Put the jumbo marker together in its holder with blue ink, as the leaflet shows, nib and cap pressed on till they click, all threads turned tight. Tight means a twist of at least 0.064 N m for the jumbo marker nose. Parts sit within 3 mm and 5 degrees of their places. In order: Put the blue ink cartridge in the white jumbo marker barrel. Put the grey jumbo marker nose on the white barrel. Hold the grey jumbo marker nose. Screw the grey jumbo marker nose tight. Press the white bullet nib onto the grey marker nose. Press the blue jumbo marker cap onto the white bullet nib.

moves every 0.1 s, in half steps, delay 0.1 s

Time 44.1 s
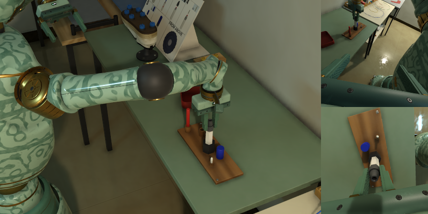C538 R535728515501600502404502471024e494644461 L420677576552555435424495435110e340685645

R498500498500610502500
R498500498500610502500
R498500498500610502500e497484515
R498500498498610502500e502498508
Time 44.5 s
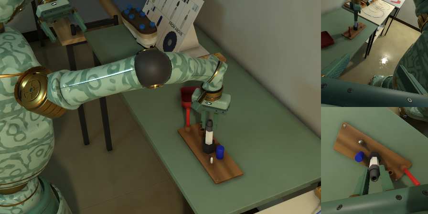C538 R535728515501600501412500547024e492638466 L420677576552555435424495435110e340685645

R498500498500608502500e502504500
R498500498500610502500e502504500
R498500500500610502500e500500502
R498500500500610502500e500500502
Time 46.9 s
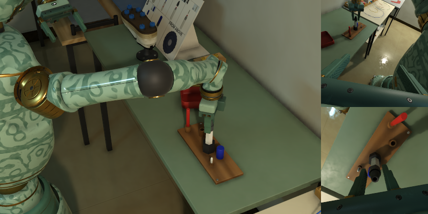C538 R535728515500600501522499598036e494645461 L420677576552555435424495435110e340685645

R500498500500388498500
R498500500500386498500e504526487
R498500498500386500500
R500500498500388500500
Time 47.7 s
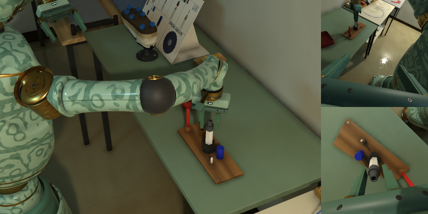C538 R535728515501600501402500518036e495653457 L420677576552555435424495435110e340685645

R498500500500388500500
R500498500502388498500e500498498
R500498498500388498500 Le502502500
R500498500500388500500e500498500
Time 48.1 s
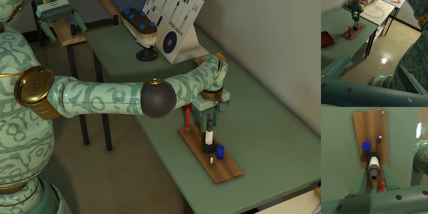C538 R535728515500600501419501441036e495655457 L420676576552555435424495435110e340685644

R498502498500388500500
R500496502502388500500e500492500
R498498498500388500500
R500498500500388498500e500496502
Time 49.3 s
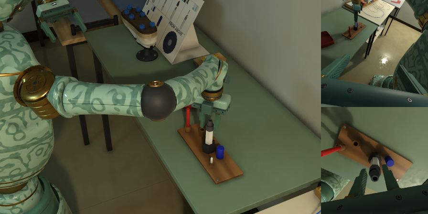C538 R535728515500600501592500461036e495656456 L420677576552555435424495435110e340685644

hold
R498500498500500500464
hold
hold
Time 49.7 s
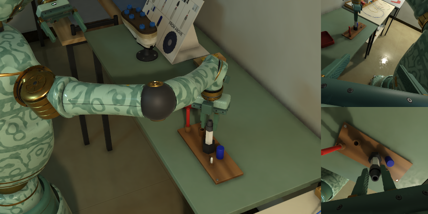C538 R535728515500600501592500461025e495656456 L420676576552555435424495435110e340685644

hold
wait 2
R500500500500528500500
R500500500500558500500
R500500500500584500500
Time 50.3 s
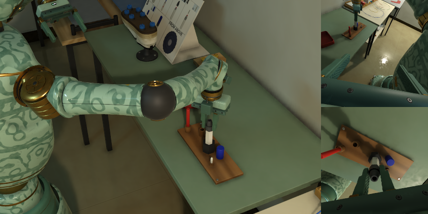C538 R535728515500600501586500449024e495656456 L420676576552555435424495435110e340685644

R500500500500600500500
R498502498500610500500
R498502498500612500500e499490504
R498500498500612500500
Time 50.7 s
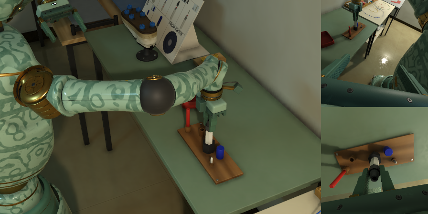C538 R535728515501600501530501405024e495653457 L420677576552555435424495435110e340685644

R500502498498612502500
R498502500498614502500
R498500498500614502500
R498500498500612502500
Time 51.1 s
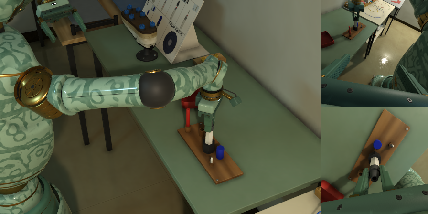C538 R535728515501600501452501412024e494650459 L420676576552555435424495435110e340685645

R498500498500612502500
R498500500498610502500
R498502498498612502500e498478519
R498500498500612502500
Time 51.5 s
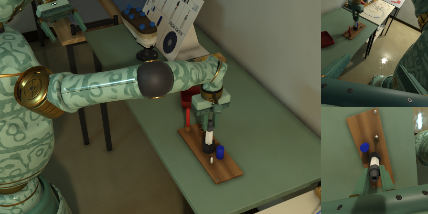C538 R535728515501600501403501475024e494644462 L420676576552555435424495435110e340685645

R498500498500610502500
R498500498498612502500
R498500498498612502500e496480521
R498500498500612502500e498490511
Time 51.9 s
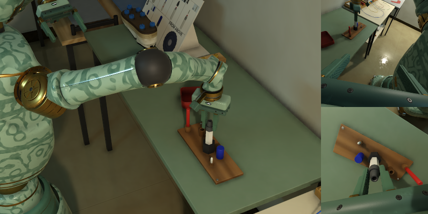C538 R535728515501600501415501553024e493639466 L420677576552555435424495435110e340685644

R498500498500612502500e500500502
R498500500500612502500e502504502
R498500500500612502500e502504500
R498500500500612502500e500500502
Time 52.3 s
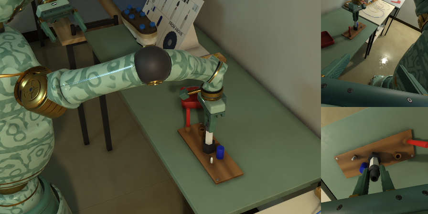C538 R535728515501600501480499598024e492638467 L420677576552555435424495435110e340685645

R498500498500612502500e502504498
R498500498500612502500e499502496
R498500498500612500500e500500500
R498500500500612500500e500500502
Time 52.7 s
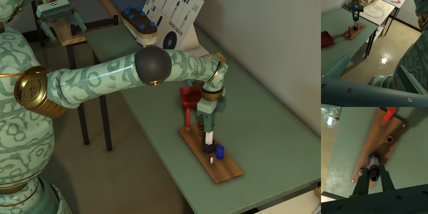C538 R536728515501600501557499582024e493638467 L420677576552555435424495435110e340685644

R498500500500608502500
R498500498500588502500
R498500498500564500512e497492507
R498500500500532500500
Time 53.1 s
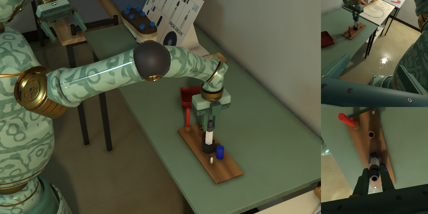C538 R535729515501600501597499526024e492636469 L420677576552555435424495435110e340685645

hold
hold
R500498500500496500500
R498498498500474500500
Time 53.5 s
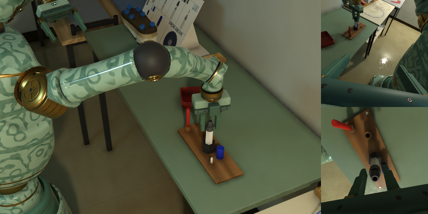C538 R535729515501600501598499518036e492636469 L420676576552555435424495435110e341685645

R498498498500446500500
R500498500500416500500
R500500500500398500500
R500500500500390500500
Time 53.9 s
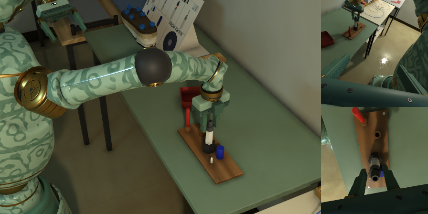C538 R535728515501600501581499559036e493639467 L420676576552555435424495435110e341685645

R500498500500388500500
R500498498500388500500
R498500498502390500500
R498500500502388500500
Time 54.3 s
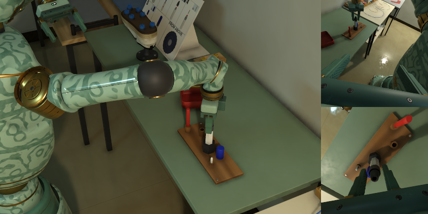C538 R535728515500600501513499599036e494644462 L420676576552555435424495435110e341685645

R500500500500388498500e504524487
R500498500500388498500
R498500500500388500500
R498500500500390500500e502522487
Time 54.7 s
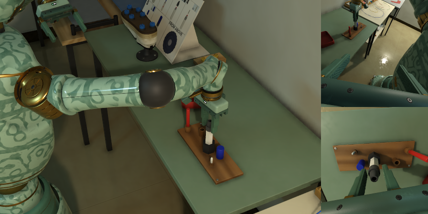C538 R535728515501600501437500578036e494649459 L420676576552555435424495435110e341685645

R500500500500388500500
R500498498500388498500
R500498498500388498500
R500500500500388500500
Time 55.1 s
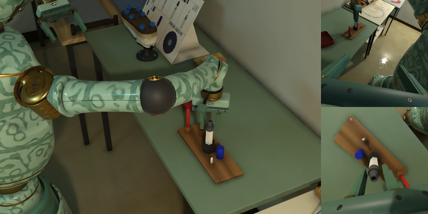C538 R535728515501600501400501508036e495653457 L420677576552555435424495435110e340685644

R500500500500388500500
R498500500500388500500e500498500
R498498498500388500500
R500496500502388498500e500496500 Le498498500
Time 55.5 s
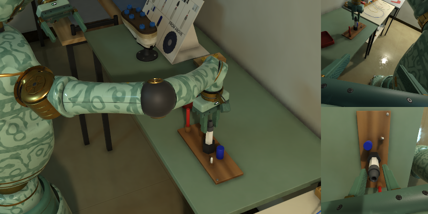C538 R535729515500600501426501433036e495655457 L420676576552555435424495435110e340685644

R500500498502388498500
R500500500500388500500
R498500500500388500500e502498502
R498498500500388500500
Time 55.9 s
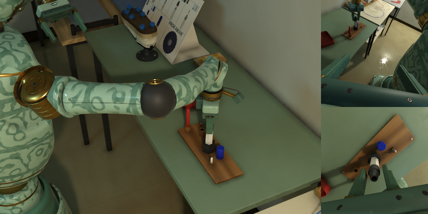C538 R535729515500600501497501400036e495655456 L420677576552555435424495435110e340685644

R500498500500388498500e500496500
R500500498500388498500
R500498500500392500500
R500498498500414500500
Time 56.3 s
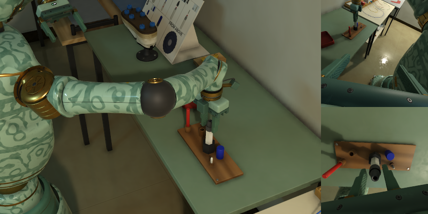C538 R535729515501600501570500429036e495655457 L420676576552555435424495435110e340685644

R500498500500438500500
R498500500500468500500
hold
hold
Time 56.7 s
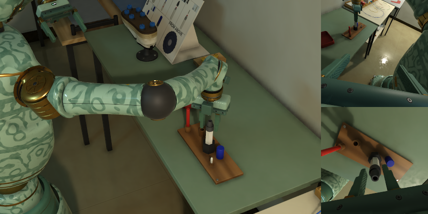C538 R535729515501600501592500461036e495656456 L420676576552555435424495435110e340685644

R500498498500500500464
hold
hold
hold
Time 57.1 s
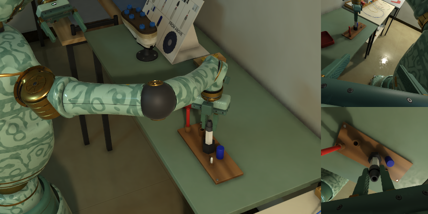C538 R535728515500600501592500461024e495656456 L420677576552555435424495435110e340685644

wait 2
R500500500500524500500
R500500500500550500500
R498500500500574500500
R498500500500588500500
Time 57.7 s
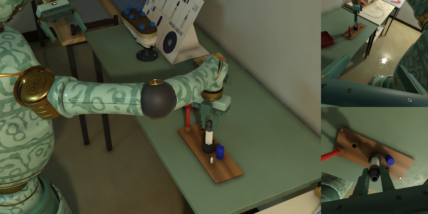C538 R535729515500600501584500446024e495655457 L420676576552555435424495435110e340685644

R498500500500594500500
R500500498500594500500e498492502
R498500498500596500500
R498500498500596500500
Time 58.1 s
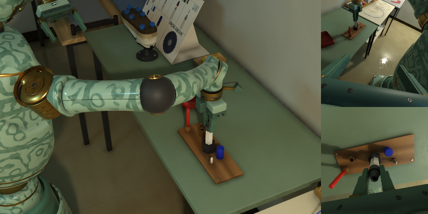C538 R535729515501600501533501406024e495653458 L420677576552555435424495435110e340685645

R498500500500596502500
R498500498500592502500
R498500498498576502500
R498500498498552502500
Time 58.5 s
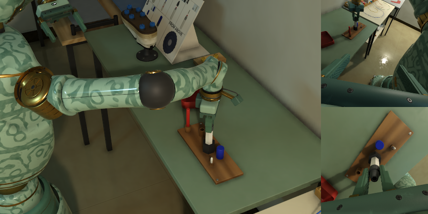C538 R535729515501600502465502406024e494649459 L420676576552555435424495435110e340685645

R498500498498528500500
R498500498500510500500
hold
hold
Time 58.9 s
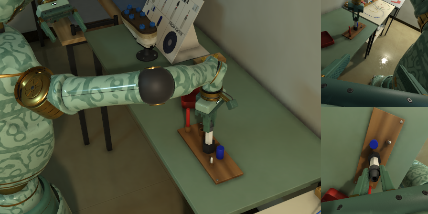C538 R535729515501600501443502418024e494648460 L420677576552555435424495435110e340685645

R500500500498514502500
R500500500498528502500
R498500498500534500500
R498500498500534500500
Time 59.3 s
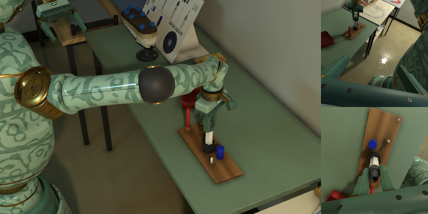C538 R535729515500600501435501424024e494647461 L420677576552555435424495435110e340685645

R498500498500536500500
R498500498498536502500e500500502
R498500498498536502500
R498500498500536502500
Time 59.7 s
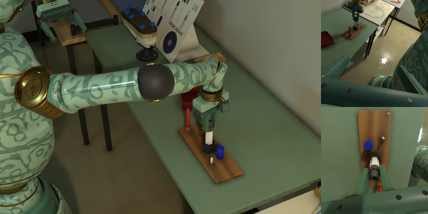C538 R535729515501600501418502443024e494646461 L420677576552555435424495435110e340685645

R498500498500536500500
R498500498498534500500
R498500498498534502500
R498500498498536502500
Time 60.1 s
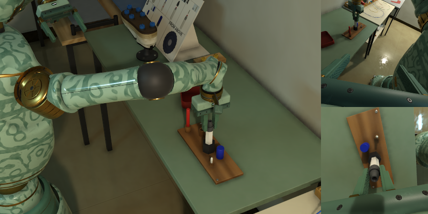C538 R535729515501600501406502466024e494645462 L420677576552555435424495435110e340685645

R498500498500536502500
R498500498500536502500
R498500498498536500500
R498500500498534500500
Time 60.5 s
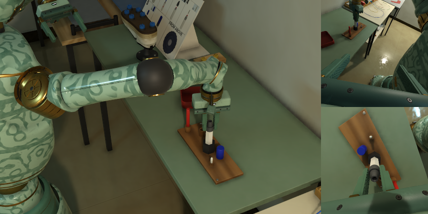C538 R535729515501600502400501491024e493643463 L420677576552555435424495435110e340685645

R498500500500526502500
R498500498500518502500
R500498500500500500500
hold
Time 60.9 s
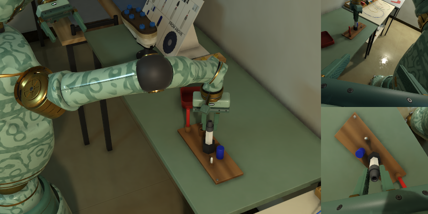C538 R535729515501600501401501510024e493642464 L420677576552555435424495435110e340685645

hold
hold
hold
R500498500500498500513
hold
